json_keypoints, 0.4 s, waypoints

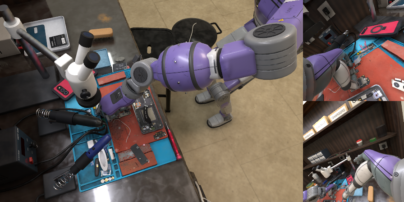R 546 -156 328, 21 85 -47, 98 -17 13, 96, tips 15 -12 123, 21 106 124, 4 106 125, -13 107 122. L 683 231 5, 1 0 -100, -100 -3 -1, 16, tips 17 -25 106, 17 -69 107, 6 -43 74, -10 -40 66. Camera 692 598 676, -18 -48 -86, -95 32 1
{"right": {"points": [520.4, -258.9, 384.5, 489.5, -146.4, 320.1, 602.7, -166.4, 335.3], "thumb": [14.9, -12.0, 123.1], "index": [21.1, 105.6, 124.2], "middle": [3.9, 106.3, 125.3], "ring": [-12.5, 106.7, 121.6]}, "left": {"points": [681.8, 231.2, 124.7, 664.7, 230.8, 4.6, 701.1, 231.8, 4.9], "thumb": [16.9, -24.7, 106.4], "index": [17.2, -69.0, 107.2], "middle": [6.1, -43.3, 74.1], "ring": [-10.1, -40.5, 66.0]}}

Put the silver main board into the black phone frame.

{"right": {"points": [521.0, -258.9, 384.4, 489.9, -146.4, 320.0, 603.2, -166.3, 335.1]}, "left": {"points": [682.4, 231.2, 121.9, 668.3, 231.2, 1.9, 697.0, 231.9, 2.0], "thumb": [16.9, -29.8, 106.4], "index": [17.7, -62.9, 107.6], "middle": [6.1, -43.3, 74.2], "ring": [-10.1, -40.5, 66.1]}}
